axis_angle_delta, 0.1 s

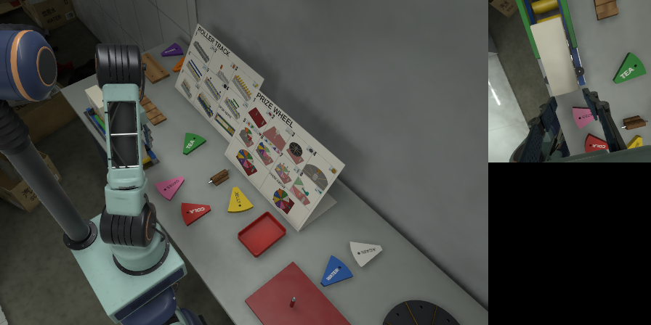R 221 391 135, 1 0 -100, 100 0 1, 61. Base. Camera -36 -508 1223, 37 46 -80, 79 -62 1

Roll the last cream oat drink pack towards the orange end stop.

rotation: -0.90 0.38 0.20 0.1; gripper: 2.1
base: 0.0 0.0 0.0
